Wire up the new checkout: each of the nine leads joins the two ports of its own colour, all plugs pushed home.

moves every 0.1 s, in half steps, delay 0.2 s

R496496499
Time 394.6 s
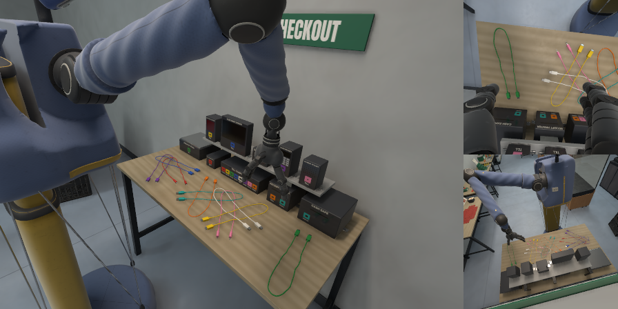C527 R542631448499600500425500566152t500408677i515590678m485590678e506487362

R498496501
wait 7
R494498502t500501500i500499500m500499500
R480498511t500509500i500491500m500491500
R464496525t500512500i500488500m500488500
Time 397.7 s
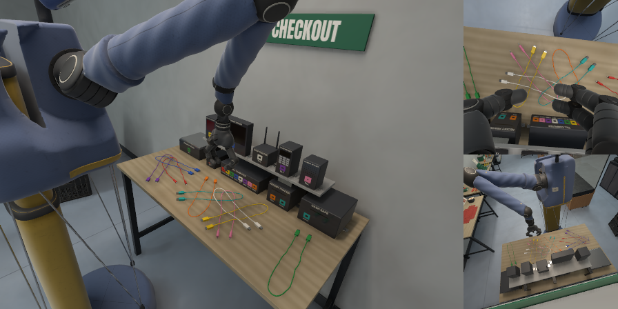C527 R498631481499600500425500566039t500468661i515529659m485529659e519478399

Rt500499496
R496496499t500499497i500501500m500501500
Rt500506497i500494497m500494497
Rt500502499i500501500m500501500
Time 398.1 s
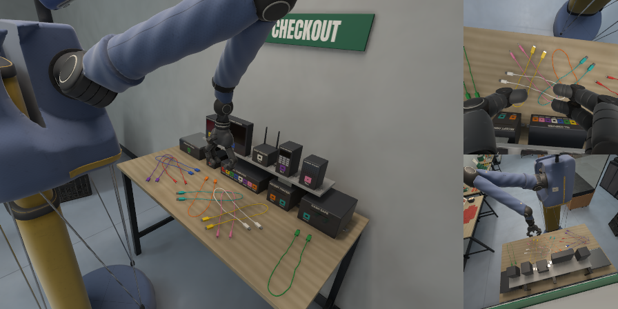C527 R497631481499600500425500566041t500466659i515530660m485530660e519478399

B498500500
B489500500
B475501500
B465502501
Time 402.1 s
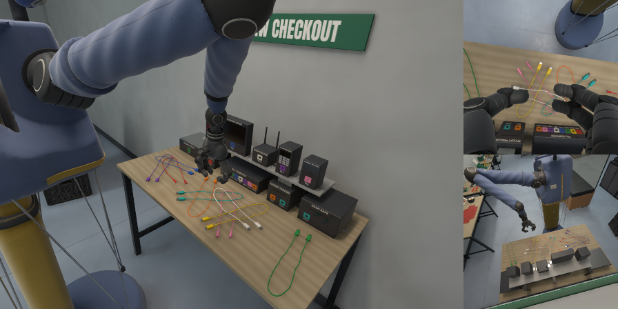C527 R492633457498600506423495563039t500468658i515531660m485531660e501487362

R496508487503496501500
R494508489503496501500e492534465
R493508492504496501500e490540463
R491512492504496501500e490540463
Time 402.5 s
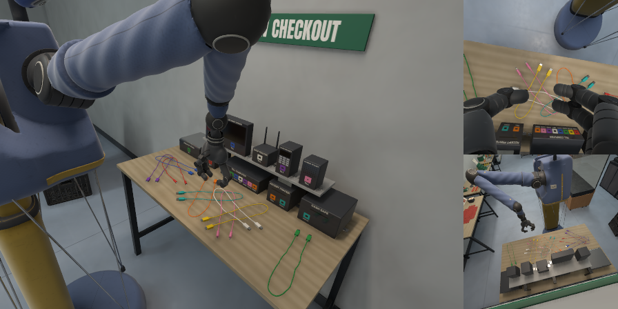C527 R491635455497600509421492561039t500468658i515531660m485531660e499493355

R491512491504494501500e489542466
R487512494505494503500e489544468
R487514498505494503500e491546467
R485516501505492503500e492546471
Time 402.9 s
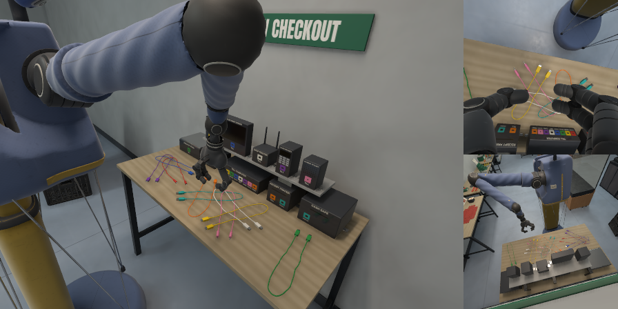C527 R490638453495599512419489557039t500468658i515531660m485531660e497501347

R484516503505492503500e493546473
R483516506505492503500e494544477
R479518507505490503500e495546479
R478518510505490503500e496546482
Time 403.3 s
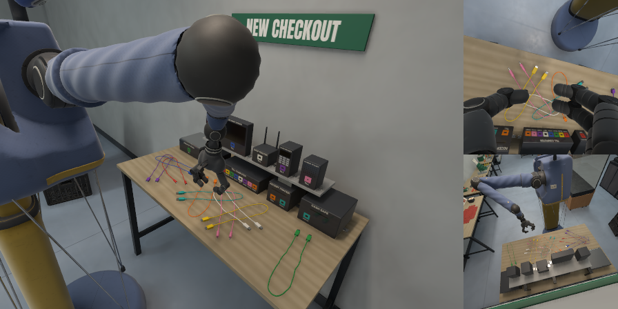C527 R487642453492598516416484552039t500468658i515531660m485531660e496512342

R477516514507490502500e495544485
R476518516508488504500e496546489
R475518519508488504500e497544492
R473518522507486502500e501544496
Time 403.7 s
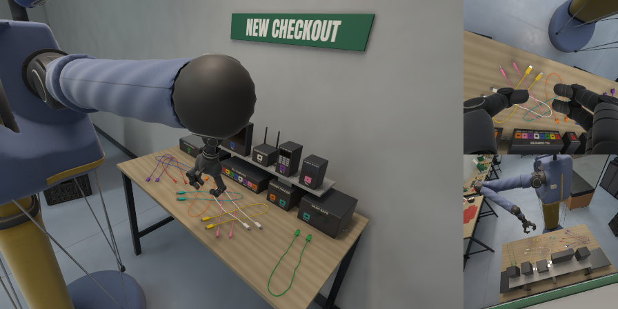C527 R482646456488597520412480544039t500468658i515531660m485531660e496524338

R472518522507486502500e501544497
R470518525508486504500e503540501
R470516529508484504500e504538505
R468516530507484502500
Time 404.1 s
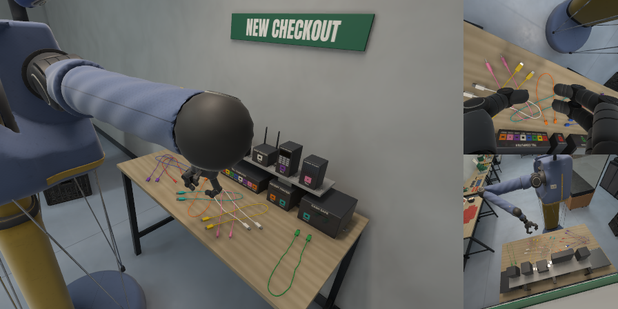C527 R477650461483596524409476533039t500468658i515531660m485531660e497536338

R467516532509482501500
R468514536509482501500e508540512
R466512537509482501500e510536518
R460512545509478501500e515546527
